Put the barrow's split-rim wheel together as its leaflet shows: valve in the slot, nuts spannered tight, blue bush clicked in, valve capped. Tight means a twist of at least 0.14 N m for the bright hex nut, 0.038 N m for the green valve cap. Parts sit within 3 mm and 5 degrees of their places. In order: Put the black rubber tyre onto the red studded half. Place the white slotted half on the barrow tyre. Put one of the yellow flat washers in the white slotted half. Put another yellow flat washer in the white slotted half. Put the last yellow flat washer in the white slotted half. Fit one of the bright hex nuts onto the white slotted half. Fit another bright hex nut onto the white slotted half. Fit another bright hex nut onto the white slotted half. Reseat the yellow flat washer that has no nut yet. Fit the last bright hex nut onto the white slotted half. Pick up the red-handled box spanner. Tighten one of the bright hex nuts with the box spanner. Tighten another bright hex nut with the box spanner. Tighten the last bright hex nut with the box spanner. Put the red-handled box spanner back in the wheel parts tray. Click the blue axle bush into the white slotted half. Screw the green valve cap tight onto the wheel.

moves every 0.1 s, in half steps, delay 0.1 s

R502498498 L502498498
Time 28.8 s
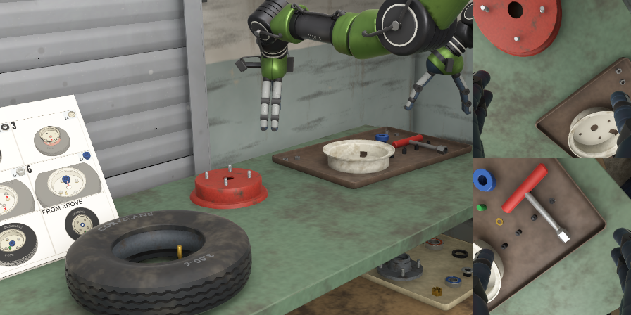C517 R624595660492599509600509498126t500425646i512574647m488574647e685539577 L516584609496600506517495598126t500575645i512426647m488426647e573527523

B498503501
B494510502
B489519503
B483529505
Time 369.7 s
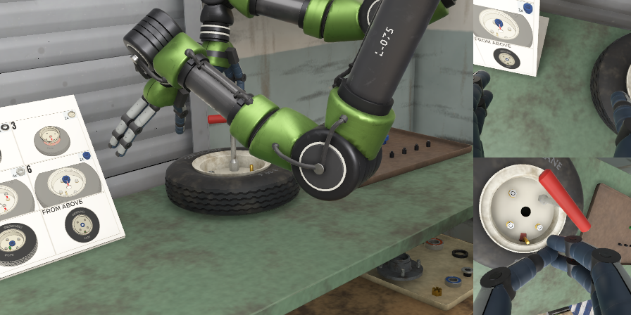C517 R494572592520591536544459580000t500496642i512505644m488506644e570526552 L456575540461585536567500574126t500576646i512426646m488426646e532566465

R503518571504412499500m500513501
R502522549504434499500t500494501
R504532528t500499500i500502500m500501499
R504540511
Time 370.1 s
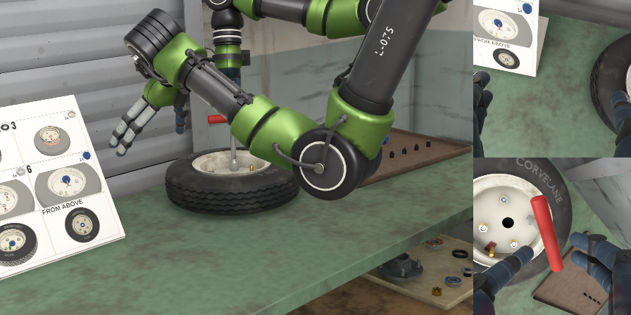C517 R493575604500591542500458591040t500470645i512528646m488528647e571523558 L456575540461585536567500574126t500576646i512426646m488426646e532566465

R505540503t500501500
R504532501
hold
hold
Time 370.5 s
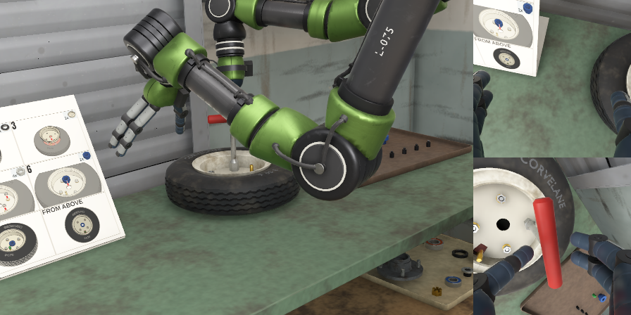C517 R493582606497591542494458591040t500471645i512528646m488528646e571523558 L456575540461585536567500574126t500576646i512426646m488426646e532566465

hold
hold
Rt500504500i500496500m500496500
Rt500505500
Ri500495500m500496500
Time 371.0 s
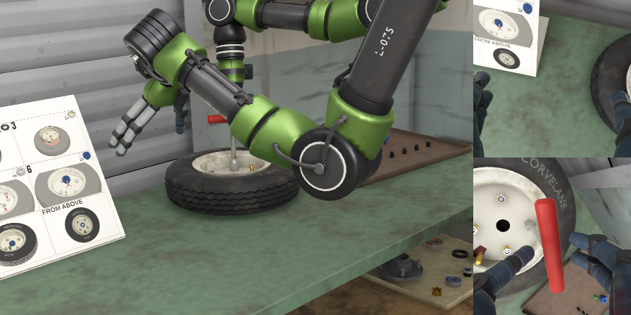C517 R493583606497591542494458590037t500473645i512526646m488526646e571523558 L456575540461585536567500574126t500576646i512426646m488426646e532566465

Rt500505500i500496500m500496500
Rt500505500i500496500m500496500
Ri500496500m500496500
Rt500505500i500496500m500496500
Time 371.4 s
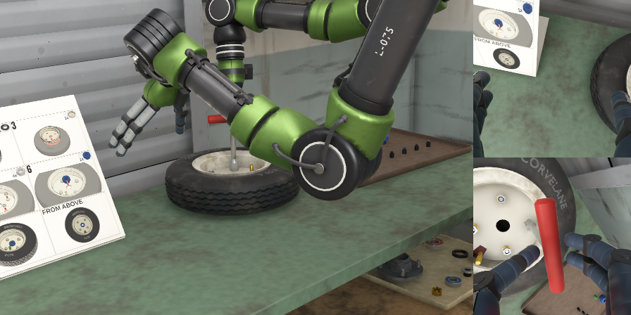C517 R493583606497591542494458591026t500479645i512521646m488522646e571523558 L456575540461585536567500574126t500576646i512426646m488426646e532566465

Rt500505500i500496500m500496500
Ri500496500m500496500
Rt500505500i500496500m500496500
Rt500499500i500495500m500499500
Rt500504498i500497499m500497499
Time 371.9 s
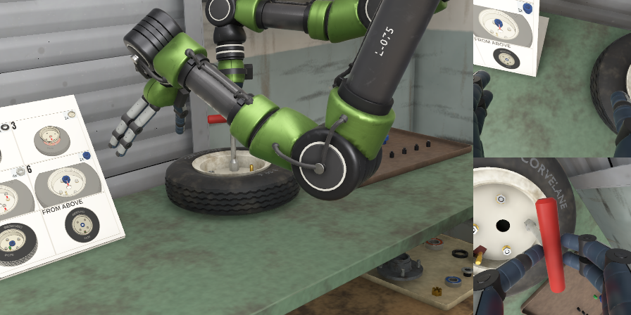C517 R493583606497591542494458590017t500483646i512517647m488518646e571523558 L456575540461585536567500574126t500576646i512426646m488426646e532566465

Rt500514494i500490496m500490496
Rt500524488i500484493m500483493
Rt500525487i500482492m500481492
Ri500481492
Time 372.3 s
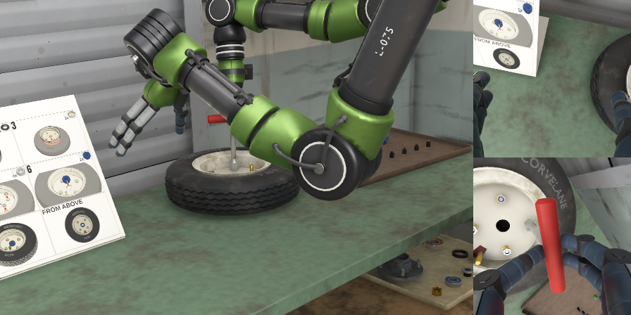C517 R493583606497591542494458590013t500486644i512516646m488517646e571523558 L456575540461585536567500574126t500576646i512426646m488426646e532566465

Rm500481492
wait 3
R504494499
R504490499
R504480499
R505472497
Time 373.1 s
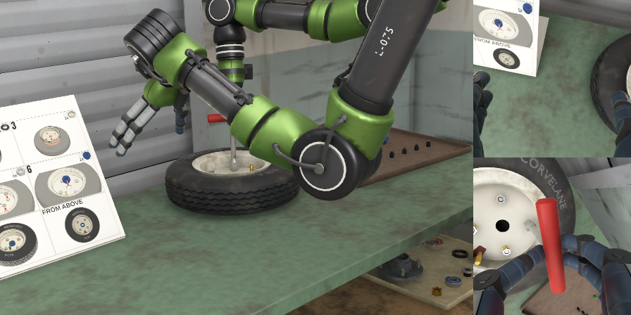C517 R493583606497591542494458590013t500486644i512515646m488516646e571523558 L456575540461585536567500574126t500576646i512426646m488426646e532566465

R505458497500504500500
R504450491498512500500
R504446471496540501500
R505452446494570501500
